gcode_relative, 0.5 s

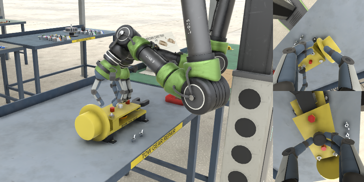R 417 30 128, 0 0 -100, -97 26 0, 24, tips 0 -20 143, 12 22 146, -12 21 146. L 338 214 183, 1 0 -100, 71 70 1, 27, tips 0 23 145, 12 -21 147, -12 -21 146. Base. Camera -292 1001 565, 52 -79 -32, -84 -55 2

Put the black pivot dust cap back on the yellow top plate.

T1 G91 G1 X0.5 Y0.4 Z-1.5 A0.0 B0.0 C0.0 S9.5
T2 G91 G1 X-0.3 Y-0.1 Z0.1 A0.0 B0.0 C0.0 S27.1
